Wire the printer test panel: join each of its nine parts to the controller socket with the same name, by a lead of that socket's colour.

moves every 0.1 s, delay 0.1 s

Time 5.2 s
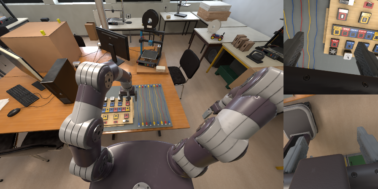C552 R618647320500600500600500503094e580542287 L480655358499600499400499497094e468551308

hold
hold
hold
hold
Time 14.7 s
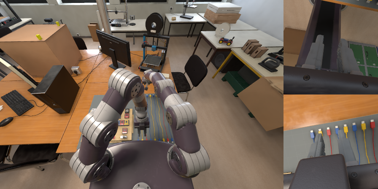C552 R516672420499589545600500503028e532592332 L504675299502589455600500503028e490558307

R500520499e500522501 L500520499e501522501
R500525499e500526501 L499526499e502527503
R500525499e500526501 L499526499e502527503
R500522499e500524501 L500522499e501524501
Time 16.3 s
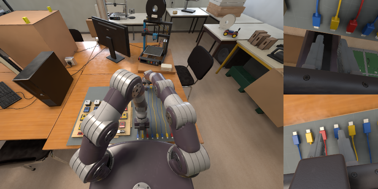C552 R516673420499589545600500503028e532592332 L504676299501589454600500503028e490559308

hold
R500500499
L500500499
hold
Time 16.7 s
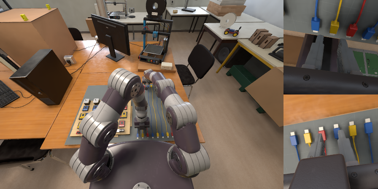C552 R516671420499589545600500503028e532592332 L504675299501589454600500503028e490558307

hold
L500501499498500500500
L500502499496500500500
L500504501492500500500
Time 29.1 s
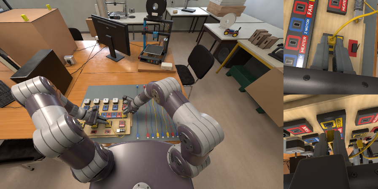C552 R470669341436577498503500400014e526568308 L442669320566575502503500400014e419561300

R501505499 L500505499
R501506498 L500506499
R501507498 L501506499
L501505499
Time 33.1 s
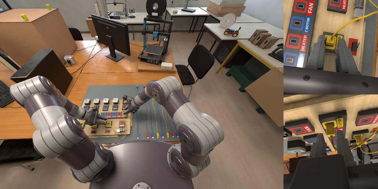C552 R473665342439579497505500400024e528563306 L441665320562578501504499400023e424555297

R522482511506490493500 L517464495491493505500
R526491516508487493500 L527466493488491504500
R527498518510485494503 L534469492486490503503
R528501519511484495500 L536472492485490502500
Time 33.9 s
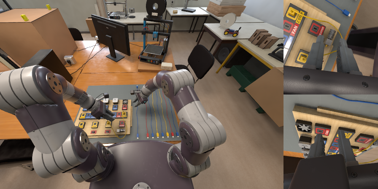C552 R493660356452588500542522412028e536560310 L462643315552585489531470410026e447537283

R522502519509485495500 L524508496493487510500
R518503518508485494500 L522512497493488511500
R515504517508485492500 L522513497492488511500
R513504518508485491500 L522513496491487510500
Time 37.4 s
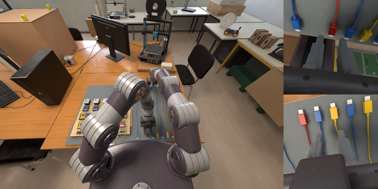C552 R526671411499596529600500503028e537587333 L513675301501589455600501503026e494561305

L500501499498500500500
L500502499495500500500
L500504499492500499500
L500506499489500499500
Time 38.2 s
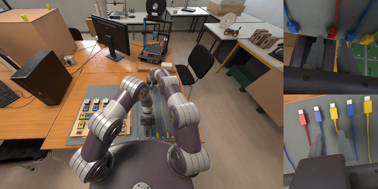C552 R526671411499596529600500503028e537587332 L514680301502573432600500502026e495575316

L499507499490500499500
L500506499493500499500
L500504500496500500500
L500502500498500500500
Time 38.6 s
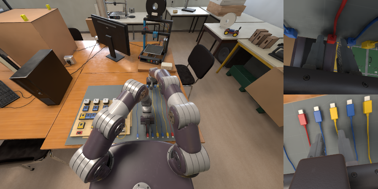C552 R526671411499596529600500503028e537587332 L514682301502565424600500502026e495583320

L499500499499500500500
hold
L500500499500500500473
hold
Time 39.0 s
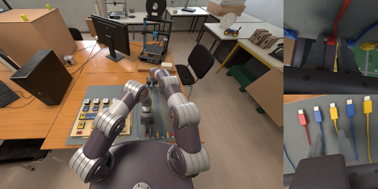C552 R526671411499596529600500503028e537587332 L514683301502564423600500502018e496583320

hold
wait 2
L499496501501500499500
L499491503503500498500
L499485506505500496500
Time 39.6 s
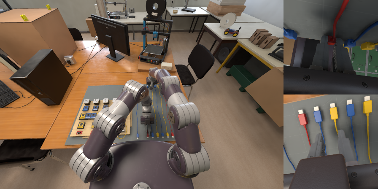C552 R526671411499596529600500503028e537587332 L513682302502565424600499502014e495582320

L498479508507501493500
R497499501 L495478510510503490500
R494499503501500499500 L492480511512504488500
R487498506503500499500 L490483511512505487500
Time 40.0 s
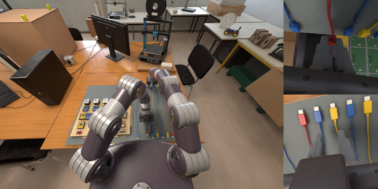C552 R525671412499596529600500503028e536588333 L512674306509573432599488499014e489570316

R480497510505500500500 L489486509511506486500
R476498514506500501500 L489489507510505486500
R474501516507500500500 L490490507509504487500
R476504514508500500500 L490491507508504488500
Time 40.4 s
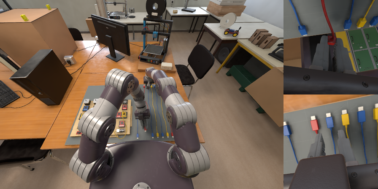C552 R517671416499594535600500503028e531592334 L508669310520580443594468489014e481561313

R482506510508500500500 L489491506508505489500
R490507506507500501500 L490492505507504491500
R496506502505500501500 L493493504505503493500
R499504500 L496496502
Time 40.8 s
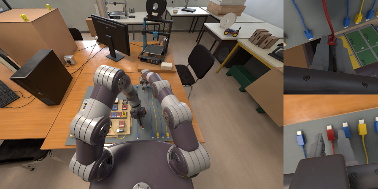C552 R511674421499590544600500503028e529596333 L504666312529581450588456480014e475557312

hold
L500499499500500500500
R500499499501500500500
hold
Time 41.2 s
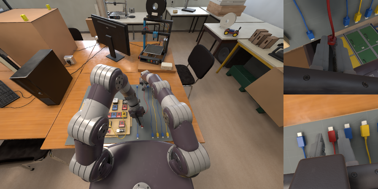C552 R511675421499589545600500503028e529596333 L504665313530581450587455479014e475556311

hold
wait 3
R501499499
hold
R501499499
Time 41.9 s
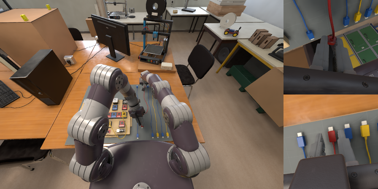C552 R511675421499589546600500503028e529596333 L504665313530581450587455479014e475556311

hold
hold
R500500499502500500500
R500501499504500500500
R500503498508500500500
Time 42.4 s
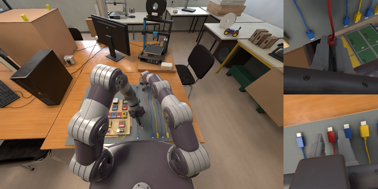C552 R511676421499588548600500503028e529595333 L504665313530581450587455479014e475556311

R500503499511500500500
R500505498514500500500
R499506498516500501500
R498507497515500501500
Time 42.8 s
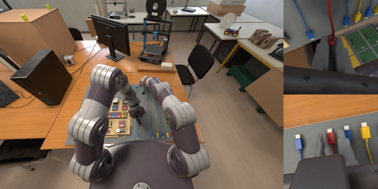C552 R511678421499577563600499502028e529597328 L504665313530581450587455479014e475557311

R499507498513500501500
R500507498511500500500
R500506498508500500500
R500503498505500500500
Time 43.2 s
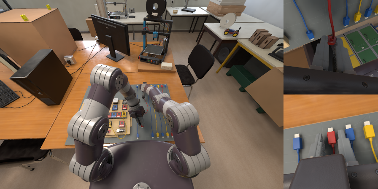C552 R511681420498566575600500502028e530609319 L504665313530581450587455479014e475557312

R500502498503500500500e501508496
hold
hold
hold
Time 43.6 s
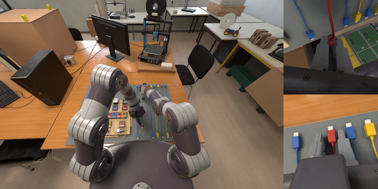C552 R511682420498564576600500502028e531611318 L504665313530581450587455479014e475557312

R501499499500500500472
hold
hold
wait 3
R500494497499500500500 L499498500501501499500
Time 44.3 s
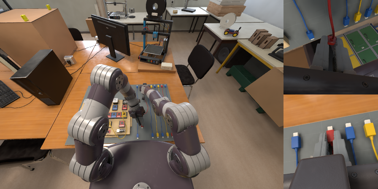C552 R511682420498565576600500502014e531611318 L504665313530581450587455479014e475557312

R500488495497501500500 L498497500503502499500
R499480493494502501500 L496494499505504499500
R499475491491504503500 L495492499506506499500
R499471491489506506500 L494490500507508498500
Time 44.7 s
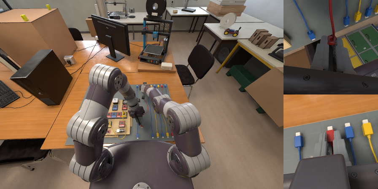C552 R511677418499569573600501500014e530599320 L503664313530583453585454473014e474554309

R498471492488508509500 L493489500508509497500
R498474494487510511500 L493488500508509497500
R497476495487511513500 L493487500508510497500
R496478496489510514500 L493488500508510496500
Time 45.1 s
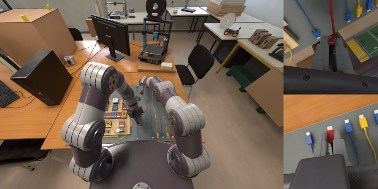C552 R510666415497580560598513487014e530582325 L500659314528587459579455458014e472549304

R495477497490509514500 L493488500508509495500
R495477497490509514500 L493488499508509495500
R495476497491509515500e507486504 L493487500508510495500e495494491
R494476498492508516500 L493487500507510495500e492492487
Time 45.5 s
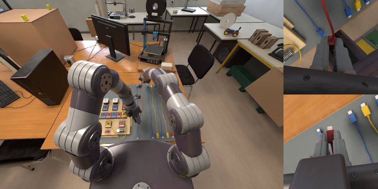C552 R508657414488586549591529471014e532575326 L497654314529589465568455442014e468544298

R495477498493508516500 L494487500507509494500e492493487
R494477497494507516500 L494488499506509494500e491493488
R493475496495506515500 L494487499506509494500e492493490
R491476490495505515500 L491486500506509494500e491493489
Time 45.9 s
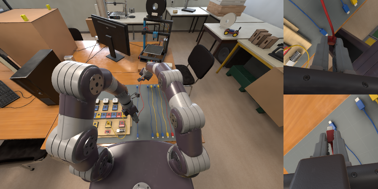C552 R505647413473586543579546458014e536571326 L494649314532590470556456429014e464541292

R487477482494504515500 L488485502507509494500e489493488
R482478471493502514500 L483484505508508495500e488493487
R477479462492500513500 L479483507509507496500e487493486
R474480455492499512500 L474481510509506496500e487493485
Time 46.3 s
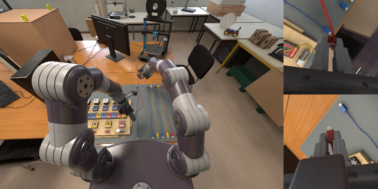C552 R499638405457582537566557450014e537563319 L488643316537590475543460419014e459537286

R473480451492499512500 L471480512510506496500e487493485
R473480450492498513500 L470480512510506497500
R473480450493498513500 L470480512511506497500
R476484452493499511500 L471480512510507496500
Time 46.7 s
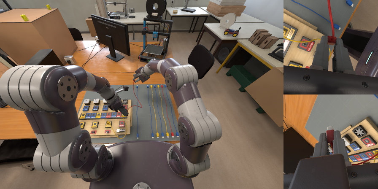C552 R488630386442576529555562445014e537554308 L477635321541590485533470411014e454534280

R479488453493502508500 L471481512510507496500
R484494454492505504500 L472485510510507496500
R489500456491509500500 L473490506511507496500
R494505458490512498500 L474498502511506497500
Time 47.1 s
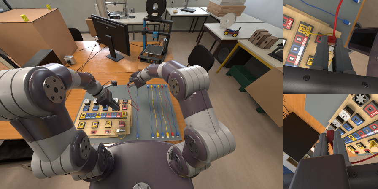C552 R480625367436573525546562436014e537547296 L465628326546589493522481404014e451534277

R497508459489514496500 L474505498511506498500
R498510459489514496500 L475510495511506498500
R498510460489514496500 L476513493511506498500
R498510460488515496500 L476515492510506498500
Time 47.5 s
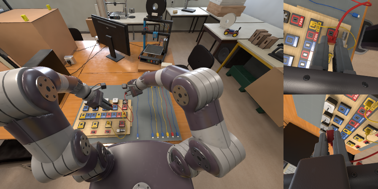C552 R478629351444579525534549420014e537542286 L454630325550586503513496401014e446534277

R497509459488515497500 L477516493509506498500
R496510460488515499500 L479518497507506498500
R496511462488514500500 L483521502505505498500
R496516466487512501500 L487525509501503498500
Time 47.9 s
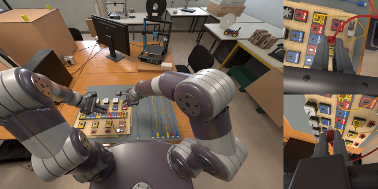C552 R477633335452585523516534407014e536538280 L445637324555583509504508400014e439538282

R494522472486509503500 L490527514498501498500
R492531481485505505500 L492529518496500499500
R491537488484502508500 L493530520495500499500
R490540493486500510500 L494530520496500497500
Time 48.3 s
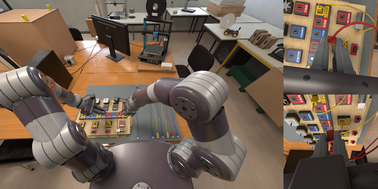C552 R473644324450586511504515401014e531544285 L441649330557582505502505400014e430547295

R490540496489499510500 L495531519497499496500
R491536498493499509500 L496529516498499495500
R493532498496500508500 L498527513499499495500
R496525499499500507500 L499523509500499496500
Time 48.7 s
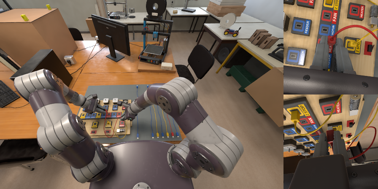C552 R469660323440580498504500400014e527558293 L439662337563578501502500400014e423560306

R499518499500500504500 L500518505501500498500
R500510499 L501511502
R501506499 L501506500
hold
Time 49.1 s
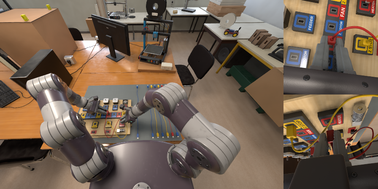C552 R468667323436577497503499400014e526564295 L438669339565576501502500400014e420565309

hold
hold
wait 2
L502498499
hold
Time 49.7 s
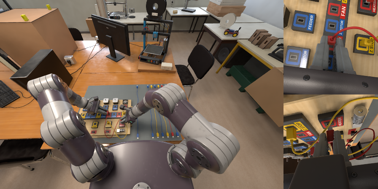C552 R468668323436577497503500400014e526564296 L438669339565576502502500400014e421565309

L502499499
hold
hold
R500502499 L500501500
R500504499 L500504500
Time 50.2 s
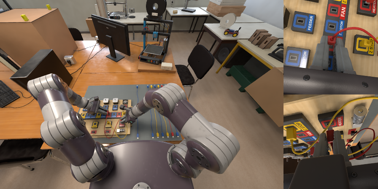C552 R468668323436577498503500400014e526564296 L439669339565576502502500400014e421565309

R501505499 L500505499
R501505499 L500505499
R501505499 L500505499
R501506499 L501505499
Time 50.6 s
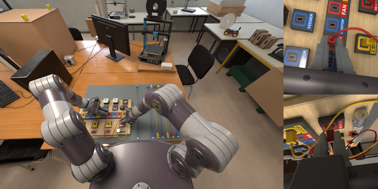C552 R468670323436577498503500400014e525566296 L438671339565576501502500400014e420567310

R501507499500500500500 L501506499
R501509499 L501508499
R501510499 L501509500
R501510499 L501510500
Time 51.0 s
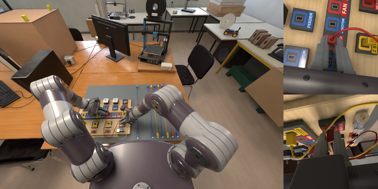C551 R467672323435576498503500400014e525568298 L438672340566575502502501400014e418569311

R501509499
R501509499
hold
hold
R501506499 L501504500
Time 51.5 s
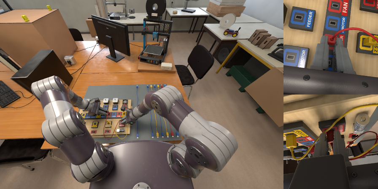C551 R467672324434575498504501400014e525568298 L438673340566575502502501400014e418569312

R501503499 L501502500
R501500499 L501499500
R501498499 L501497499
R501497499
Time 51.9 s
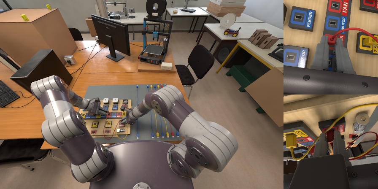C552 R468671323435576498503500400014e525567297 L439673339565576501502500400014e420568310

hold
hold
R501499499 L501498499
hold
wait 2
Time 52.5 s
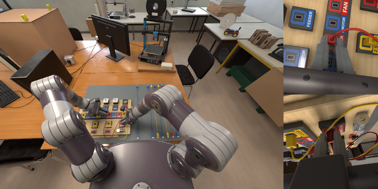C552 R468671323436577498503500400014e525567296 L439673339565576501502500400014e420568310

R501499499500500500510 L501499499500500500510
L501499499500500500509
hold
L501499499
R502497499 L500497499
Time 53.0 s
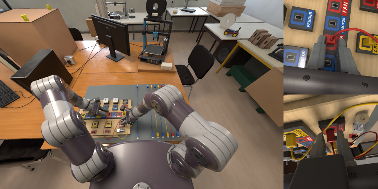C552 R468671323436577498503500400024e525567297 L439673339565576501502500400023e420568310

R503491499500500499500 L499491499
R506484500501500498500 L498483499500499502500
R510477503502499496500 L499474499498499504500
R517475507503497494500 L504468499496498505500
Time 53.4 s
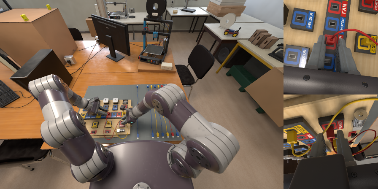C552 R470667323437578498504500400024e527561294 L438668339563578502503500400023e422563308

R526478513506494494500 L513467499493496506500
R533485518508491494500 L523470498490493506503
R538494523511488494500 L533473498487492505500
R541500526513487495503 L540476498485491504500
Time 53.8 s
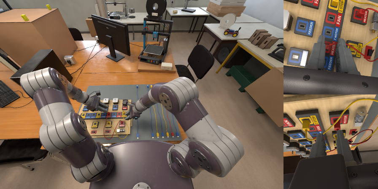C552 R480659329444583500513509401024e533554295 L444656339556583497511489401026e433552303

R543502528514487496500 L543477497483491503500
R543502528514487496500 L543477497483491503500
R543503528515487497500 L543477496484491502500
R542502528514487497500 L543481496485491502503
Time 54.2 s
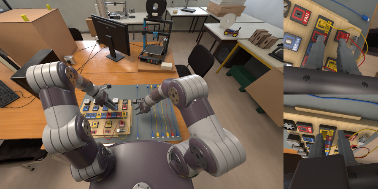C552 R498660340448585507532527409027e541556297 L461646338552584484525468409026e444546302

R542503527513488496500 L543487494486491503500
R541504527512487494500 L543494493487491505500
R539505525510487491500 L543504491490490508500
R538505524509487490500 L542511489491490511500
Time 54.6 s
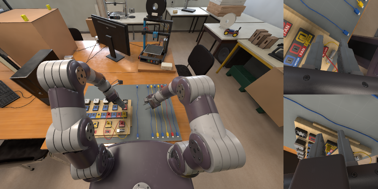C552 R514661352451587512550539423027e547558302 L478642336548584475539454420029e454544301

R538505524510487489500 L542515486491490512500
R537505524510487489500 L541517486491490512500
R537504525511486490500 L541518486490490512500
R537504525511486491500 L541517486489490511500
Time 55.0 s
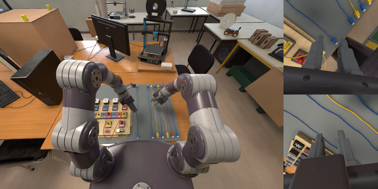C552 R530663362462591516569540439027e551560306 L495649330536588470558454433029e466547303

R537504525511487491500 L542517485488490511500
R537504526511487491500 L543517485488490510500
R536502527511488490500 L542517484487490509500
R536500529510488488500 L542517484487489508500
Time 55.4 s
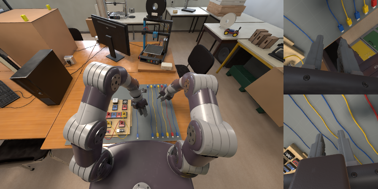C552 R545665372469592523583538460027e557564310 L512656324526588460574455450029e479554307

R534498531508489487500 L542516484488489508500
R534497533507490486500 L541515484490489508500
R534497533508490485500 L539513483493488508500
R534496534509489485500 L538512482497487509500
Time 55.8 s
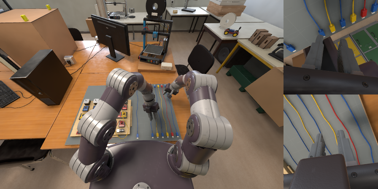C552 R559665385481594530594526477027e560568315 L529662318522584450586459469029e491562309

R533495534509489485500 L536511482501487511500
R532495532509489486500 L535510482503488513500
R529496529509490488500 L534510482503488514500
R524496524508491490500 L532510481502488514500
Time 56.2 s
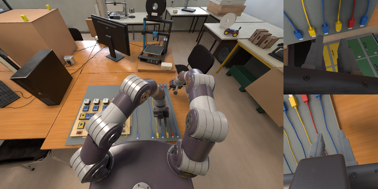C552 R572663399494592539599509495027e563573320 L544667311515588455596476485029e503566303

R516497517506494493500 L530510482502489513500
R509497510504496496500 L527511483501490512500
R503498504 L521512486499492510500
R500498501501500499500 L513512490497494507500
